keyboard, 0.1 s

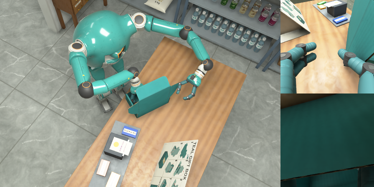R 66 1550 709, 24 88 -42, 93 -9 35, 40, tips 0 -29 145, 12 28 146, -12 28 147. L 312 1424 704, -61 45 -65, -68 13 73, 42, tips 0 30 146, 12 -29 147, -12 -29 146. Base. Camera 1572, 4 89 45, 100 -4 0

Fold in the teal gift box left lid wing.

R> z3 L> a5 w6 i1 e1
